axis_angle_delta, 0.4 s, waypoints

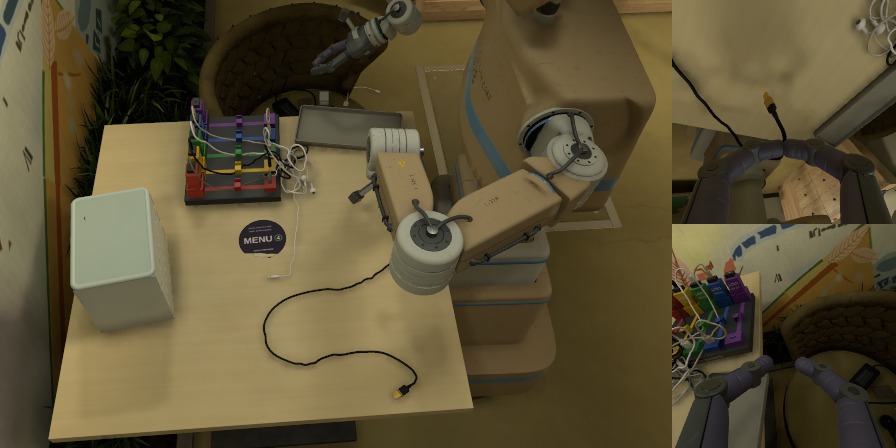R 419 -275 100, 83 4 -55, -11 -96 -24, 22, tips 0 -20 146, 0 19 147. L 277 95 109, -14 -47 -87, 61 -74 30, 0, tips 0 6 131, 0 -6 132. Base. Camera 429 899 1124, -3 -57 -82, -100 4 1

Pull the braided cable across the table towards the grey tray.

right position: 0.0 0.0 0.0; rotation: 0.01 0.23 0.97 0.1; gripper: 2.3; thumb: 0.0 -0.1 0.0; index: 0.0 0.0 0.0
left position: 0.7 -3.5 -5.2; rotation: 0.75 0.13 0.65 15.9; gripper: 0.0; thumb: 0.0 -2.4 -2.2; index: 0.0 3.4 -3.4
base: 0.0 0.0 0.0
